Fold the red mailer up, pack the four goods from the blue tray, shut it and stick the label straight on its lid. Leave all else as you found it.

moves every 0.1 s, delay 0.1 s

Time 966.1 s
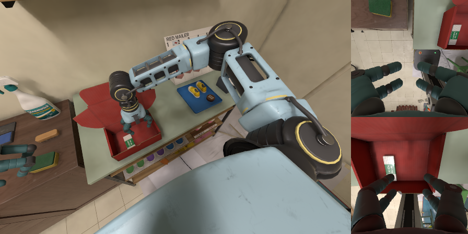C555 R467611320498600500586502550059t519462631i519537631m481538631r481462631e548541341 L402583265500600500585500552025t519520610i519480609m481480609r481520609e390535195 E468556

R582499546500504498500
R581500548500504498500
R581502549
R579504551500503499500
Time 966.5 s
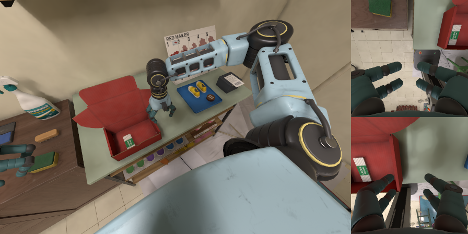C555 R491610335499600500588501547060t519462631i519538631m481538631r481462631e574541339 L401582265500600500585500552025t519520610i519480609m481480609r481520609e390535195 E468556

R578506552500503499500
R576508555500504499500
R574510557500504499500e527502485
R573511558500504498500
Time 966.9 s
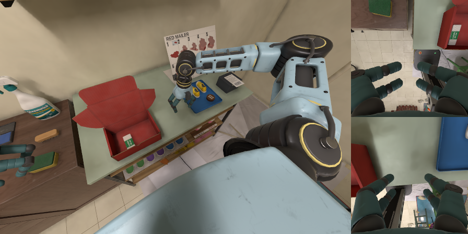C555 R514612351498600500590501544060t519462631i519538631m481538631r481462631e593546330 L401582265500600500585500552025t519520610i519480609m481480609r481520609e390535195 E468556

R573511559500504499500
R572511559500504499500
R572512559500504499500
R571512559
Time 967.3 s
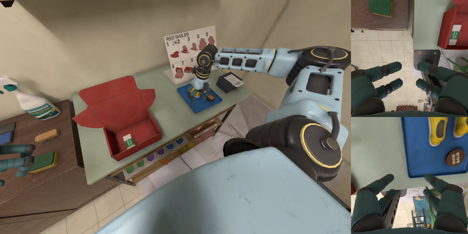C555 R535614369499600500592501540060t519462631i519538631m481538631r481462631e601549324 L401582265500600500585500552025t519520610i519480609m481480609r481520609e390535195 E468556

R570512558500503499500
R563511552501503499500
R552510543
R535507529
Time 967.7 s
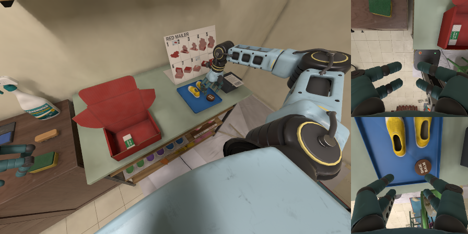C555 R555617385499600500593501537060t519462631i519538631m481538631r481462631e601550324 L401582265500600500585500552025t519520610i519480609m481480609r481520609e390535194 E468556

R519505517500501500500
hold
hold
hold
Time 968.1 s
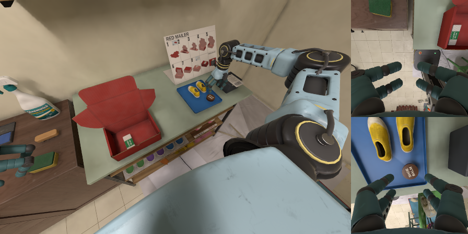C555 R560618389500600500593500536060t519462631i519538631m481538631r481462631e600550325 L401582265500600500585500552025t519520610i519480609m481480609r481520609e390535194 E468556

hold
R500514503500497500500
R500526504500495500500e490496507
R500540505499493500500
R500547505499492500500
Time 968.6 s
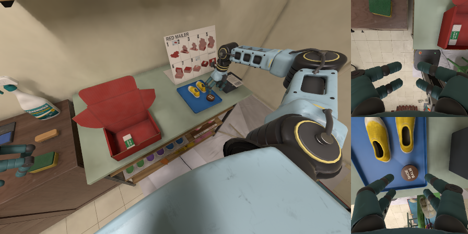C555 R560623390500600500592500539060t519462631i519538631m481538631r481462631e598551326 L401582265500600500585500552025t519520610i519480609m481480609r481520609e390535195 E468556

R500547504
R500542503
R500534502
R501525501
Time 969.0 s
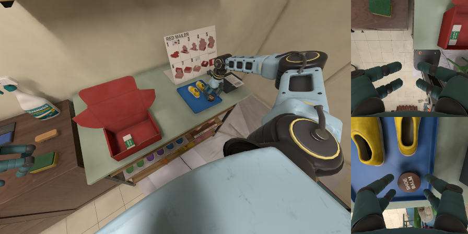C555 R560636390501600500590500544060t519462631i519538631m481538631r481462631e594554329 L401583265500600500585500552025t519520610i519480609m481480609r481520609e390535194 E468556

R500516501
hold
hold
R500504502
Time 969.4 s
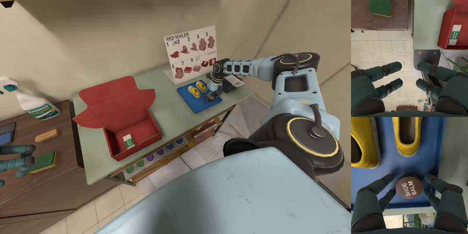C555 R560639390500600500590500544060t519462631i519538631m481538631r481462631e593555330 L401583265500600500585500552025t519520610i519480609m481480609r481520609e390535195 E468556

Rt500512500i500488500m500488500r500512500
hold
Rt500512500i500488500m500488500r500512500
Rt500512500i500488500m500488500r500512500
Rt500502500i500495499m500494499r500505499
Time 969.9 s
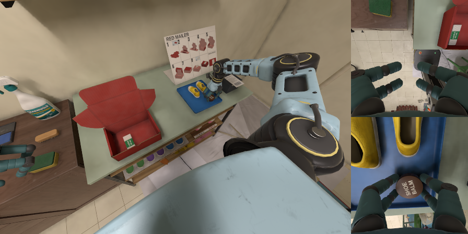C555 R560639390500600500590500544038t519473631i519527632m481530632r481470631e593555330 L401583265500600500585500552025t519520610i519480609m481480609r481520609e390535195 E468556

Rt500507497i500487496m500485495r500514496
Rt500512495i500479492m500476491r500522492
Rt500514495i500479492m500475491r500524492
Ri500481494m500477493
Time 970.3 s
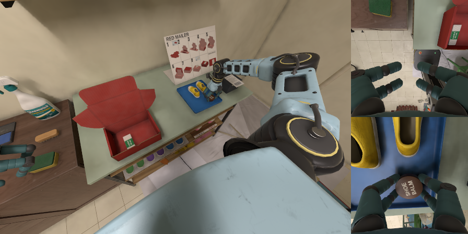C555 R560639390500600500590500544033t519475630i519524630m481528631r481470631e593555330 L401583265500600500585500552025t519520610i519480609m481480609r481520609e390535195 E468556

R501500502t499512497r500523494
R501494502
R500480501r500524493
R500464501
R496448497
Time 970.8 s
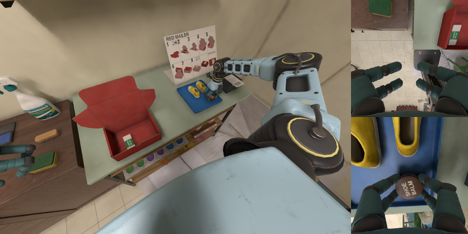C555 R560636390501600500590499544033t519475630i519524630m481528631r481470631e595553328 L401583265500600500585500552025t519520610i519480609m481480609r481520609e390535194 E468556

R490436491
R477439480
R461453466
R447472455499499500500e499486499
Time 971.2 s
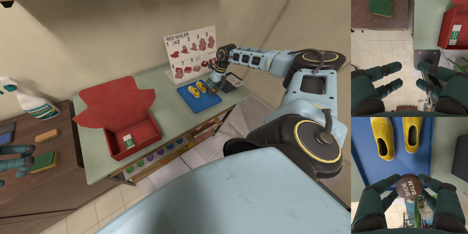C555 R556617386500600501590500544033t519475630i519524630m481528631r481470631e601550324 L401583265500600500585500552025t519520610i519480609m481480609r481520609e390535195 E468556

R438487448499498500500
R434495445
R433499443499497501500
R433500442
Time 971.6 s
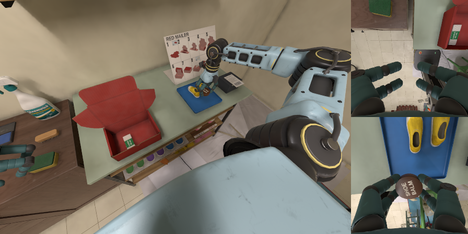C555 R537611371501600501589499545033t519475630i519524630m481528631r481470631e600548324 L401583265500600500585500552025t519520610i519480609m481480609r481520609e390535195 E468556

R433500441499497501500
R433500442e445479534
R432501443499498501500e434478536
R431501445499498501500e425475535
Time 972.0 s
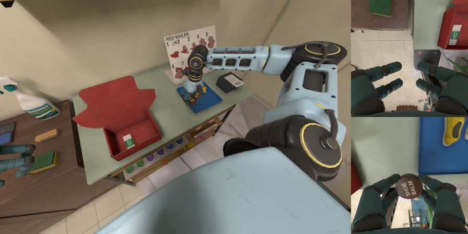C555 R516611353501600501588499548033t519475630i519524630m481528631r481470631e591545331 L401582265500600500585500552025t519520610i519480609m481480609r481520609e390535195 E468556

R429501447499497501500
R428501449
R426502451499497501500
R425505453
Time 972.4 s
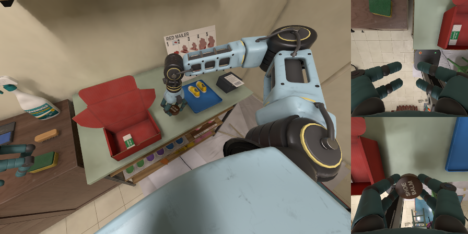C555 R493610337501600501587498550033t519475630i519524630m481528631r481470631e571541339 L401582265500600500585500552025t519520610i519480609m481480609r481520609e390535195 E468556

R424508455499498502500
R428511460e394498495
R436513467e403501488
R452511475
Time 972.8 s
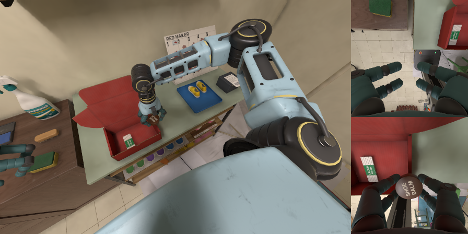C555 R470613324501600500586499552033t519475630i519524630m481528631r481470631e547541340 L401582265500600500585500552025t519520610i519480609m481480609r481520609e390534195 E468556

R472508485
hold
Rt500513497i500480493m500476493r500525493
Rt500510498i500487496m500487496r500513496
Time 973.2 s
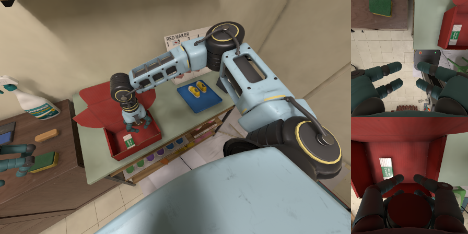C555 R461615319500600500586500552008t518485627i519509626m481510626r481489626e539542339 L402582265500600500585500552025t519520610i519480609m481480609r481520609e390534195 E468556

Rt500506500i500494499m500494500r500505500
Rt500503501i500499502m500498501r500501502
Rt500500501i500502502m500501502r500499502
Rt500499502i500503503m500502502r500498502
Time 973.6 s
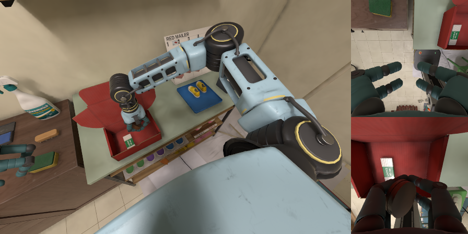C555 R460615318500600500586500552000t519490628i519505626m481506627r481493627e539542339 L402582265500600500585500552025t519520610i519480609m481480609r481520609e390535195 E468556

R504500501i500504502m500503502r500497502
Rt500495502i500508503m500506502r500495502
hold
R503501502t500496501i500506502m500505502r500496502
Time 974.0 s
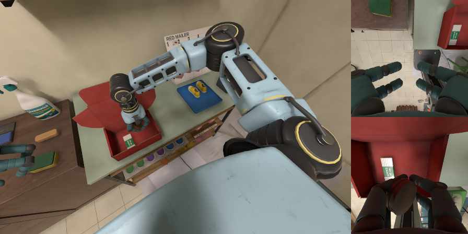C555 R460615318500600500586500552006t519488630i519510629m481510629r481489629e539542339 L402582265500600500585500552025t519520610i519480609m481480609r481520609e390535195 E468556

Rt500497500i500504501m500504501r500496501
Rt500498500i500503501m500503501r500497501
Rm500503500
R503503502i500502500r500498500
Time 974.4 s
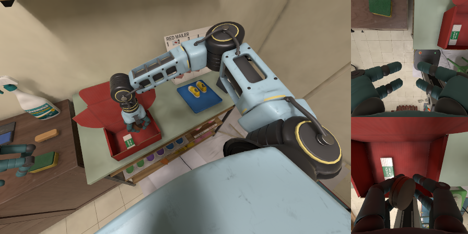C555 R460615318500600500586500552015t519484630i519515630m481515630r481485630e540542339 L402582265500600500585500552025t519520610i519480609m481480609r481520609e390535195 E468556

R503510502t500499500i500502500m500502500
R503520504
R502530505
R502537506
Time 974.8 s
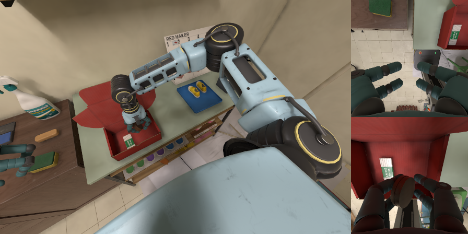C555 R461618319500600500586500552018t519483630i519517631m481517630r481483630e539544339 L402582265500600500585500552025t519520610i519480609m481480609r481520609e390535195 E468556

R502542504t500502500i500497500m500497500r500502500
R502543503i500496499m500496499r500504499
R502538502t500503500
R502533502t500503500i500496500m500496500r500504500
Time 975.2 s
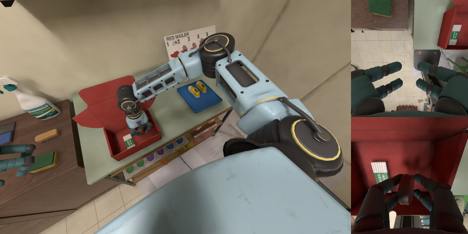C555 R460630320500600500586500552015t519484630i519515630m481515630r481485630e536550339 L402582265500600500585500552025t519520610i519480609m481480609r481520609e390535195 E468556

R503526501t500504500i500496500r500502500
R503521501t500503500m500497500
R503514501i500497500m500498500r500501500
Rt500501500i500498500
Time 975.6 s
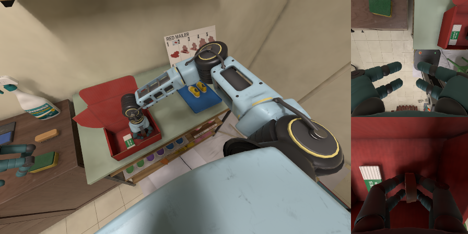C555 R460638320500600500586500552013t519485631i519514631m481514631r481485631e535554339 L402582265500600500585500552025t519520610i519480609m481480609r481520609e390535195 E468556

Ri500499500m500499500r500501500
Rt500499500i500501500m500501500r500499500
Rt500496500i500503500m500504500r500497500
Rt500494500i500505500m500506500r500495500
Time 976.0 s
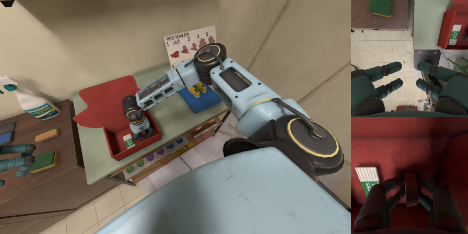C555 R460639320500600500586500552014t519484631i519515631m481515631r481484631e535554339 L402582265500600500585500552025t519520610i519480609m481480609r481520609e390535195 E468556

Rt500493500i500508500m500506500r500494500
Rt500493500i500509500m500505500r500496500
Ri500508500
Rt500492499i500510499m500506500r500495500
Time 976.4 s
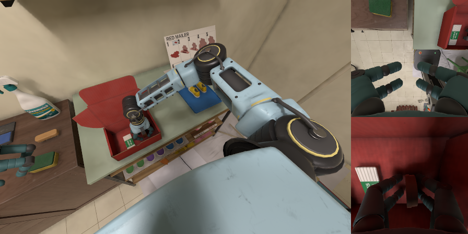C555 R460639320500600500586500552028t519477631i519522631m481521631r481479631e535554339 L402582265500600500585500552025t519520610i519480609m481480609r481520609e390534195 E468556

Ri500509499
Rt500497500i500504500m500505500
Rt500501500i500499500m500504500
Rm500503500
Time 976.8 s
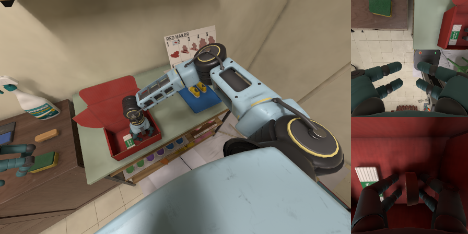C555 R460639320500600500586500552042t519471631i519530631m481525631r481475631e535554339 L402582265500600500585500552025t519520610i519480609m481480609r481520609e390534195 E468556

Rt500502500i500497500
Rt500497500i500502500m500505500r500494500
Rm500504500r500493500
Rm500503500r500493500
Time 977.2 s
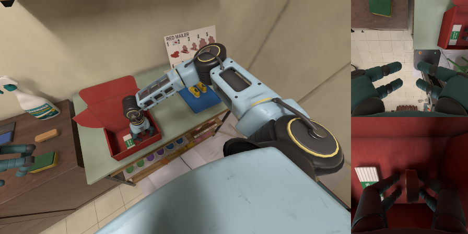C555 R460639320500600500586500552040t519472631i519528631m481529631r481473631e535554339 L402582265500600500585500552025t519520610i519480609m481480609r481520609e390535195 E468556

Rm500501500r500497500
Rt500494500i500506500m500505500r500495500
hold
hold
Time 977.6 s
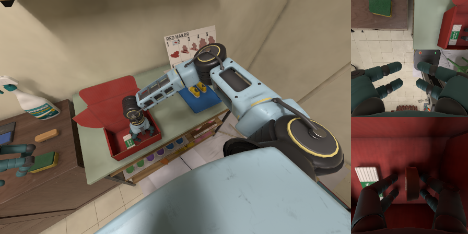C555 R460639320500600500586500552048t519467631i519532631m481532631r481467631e535554339 L402582265500600500585500552025t519520610i519480609m481480609r481520609e390535195 E468556

hold
Rt500495500i500506500m500506500r500495500
hold
hold
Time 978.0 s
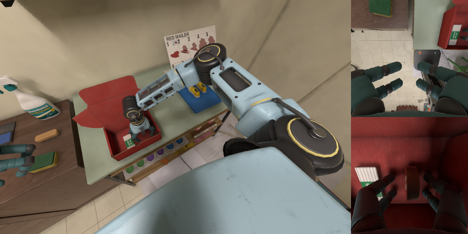C555 R460639320500600500586500552060t519461631i519538631m481538631r481462631e535554339 L402582265500600500585500552025t519520610i519480609m481480609r481520609e390535195 E468556

hold
Rt500496500i500505500m500505500r500495500
hold
hold
hold
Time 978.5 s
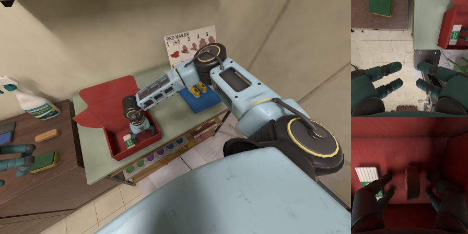C555 R460639320500600500586500552070t519457631i519543631m481544631r481457631e535554339 L402582265500600500585500552025t519520610i519480609m481480609r481520609e390535195 E468556

Ri500502500
Ri500501500
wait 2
R501496503506500503500t500512500i500488500m500488500r500512500
R500491505512500506500t500513500
R499485508518500510500t500513500i500488500m500488500r500512500
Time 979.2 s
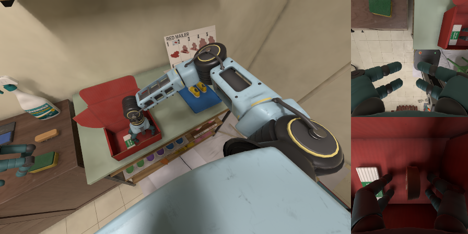C555 R460638320497600504586500552056t519465631i519537631m481537631r481464631e535552339 L402582265500600500585500552025t519520610i519480609m481480609r481520609e390535195 E468556

R498483511520500511500t500512500i500488500m500488500r500512500
R500486511515500509500t500512500i500488500m500488500r500512500e479481492
Rt500512500i500488500m500488500r500512500
R503498506t500511500i500488500m500488500r500512500
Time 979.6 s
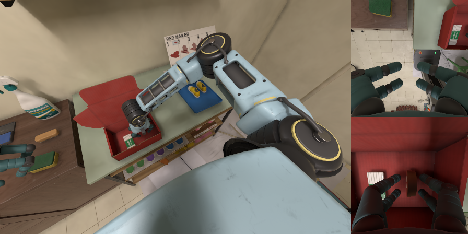C555 R459633324488597521586500552029t519479631i519524631m481524631r481476631e536547339 L402582265500600500585500552025t519520610i519480609m481480609r481520609e390535195 E468556

Rt500510500i500488500m500488500r500512500
Rt500505500i500493500m500495500r500505500
R503501501501500500500t500504500i500495500m500494500r500505500
Rt500502499i500496498m500496498r500504498
